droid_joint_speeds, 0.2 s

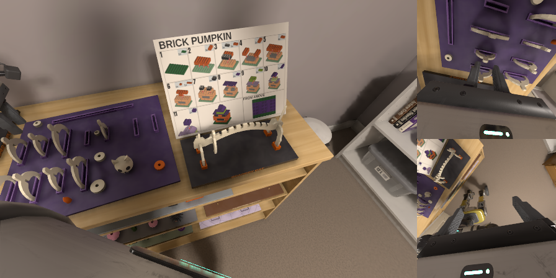R joints 168 40 -127 86 -37 115 -141, 316 -250 553, 0 0 -100, 0 -100 0, 110. L joints 110 102 -116 85 -94 84 -70, 278 615 127, -1 0 -100, -81 -58 1, 28. Torso joints 481. Base. Head 17 53. Camera 111 21 505, 58 17 -80, 29 -96 0

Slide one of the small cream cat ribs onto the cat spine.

[0.00, -0.02, 0.01, -0.05, 0.01, 0.02, -0.01, 0.00, -0.37, -0.05, 0.08, -0.06, 0.15, -0.32, -0.04, 0.75, -0.010, 0.000, 0.000, 0.00, 0.00, 0.00]
